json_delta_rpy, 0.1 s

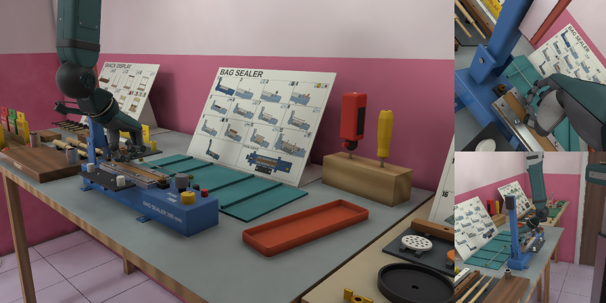R 401 -280 871, 0 -6 -100, 79 -61 4, 0, tips 14 38 106, 23 55 108, 7 45 69. Base. Camera -499 -458 1138, 96 -5 -26, -6 -100 -1

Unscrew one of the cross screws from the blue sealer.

{"arm": {"thumb": {"thumb_x": -2.1, "thumb_y": -3.5, "thumb_z": 1.6}, "index": {"index_x": 1.9, "index_y": 3.5, "index_z": 1.9}}}
